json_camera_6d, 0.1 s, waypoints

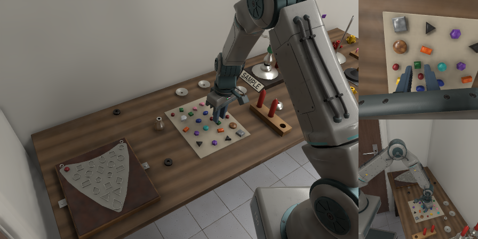R 141 -9 1004, -3 70 71, -77 44 -47, 23. Base. Camera 746, 2 -70 -71
{"arm": {"position": [0.141, -0.009, 1.004], "rotation": [0.642, 0.560, -0.524, -0.766, 0.442, -0.466], "gripper": 0.023}, "base": [0.000, 0.000, 0.000]}

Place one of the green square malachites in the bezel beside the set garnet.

{"arm": {"position": [0.142, -0.007, 1.006], "rotation": [0.639, 0.562, -0.526, -0.769, 0.440, -0.463], "gripper": 0.023}, "base": [0.000, 0.000, 0.000]}
